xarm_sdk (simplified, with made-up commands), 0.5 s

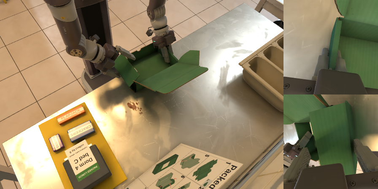R 407 -110 99, 30 64 -70, -4 -73 -68, 94. L 448 116 26, 61 -3 -79, -5 -100 0, 14. Base. Camera 839 -371 776, -36 31 -88, 60 80 4
right.set_servo_cartesian([407.4, -110.2, 99.3, -135.8, -11.2, -13.7])
right.set_gripper_position(850)
left.set_servo_cartesian([448.1, 116.4, 26.3, -179.8, -37.6, -2.8])
left.set_gripper_position(122)
base.move(0.0, 0.0, 0.0)

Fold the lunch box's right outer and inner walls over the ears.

right.set_servo_cartesian([417.5, -94.8, 79.4, -146.0, -17.3, -14.1])
right.set_gripper_position(601)
left.set_servo_cartesian([449.5, 116.0, 20.5, -179.8, -38.9, -2.9])
left.set_gripper_position(84)
base.move(0.0, 0.1, 0.0)
